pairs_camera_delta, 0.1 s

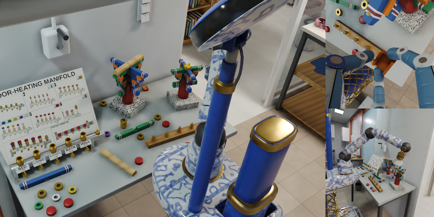R 222 -146 1752, -54 75 38, 75 22 63, 27, tips 0 -19 145, 20 10 146, -20 10 146. Base. Camera 1964, 9 -76 -64

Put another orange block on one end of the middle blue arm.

position x=-46 y=-33 z=-7 rotation rx=+0.0 ry=+1.0 rz=+1.1 grip=-15 thumb thumb_x=+0 thumb_y=+0 thumb_z=+0 index index_x=-4 index_y=-1 index_z=-1 middle middle_x=+5 middle_y=-1 middle_z=-1 | base forward=+0 left=+0 turn_left=+0.0
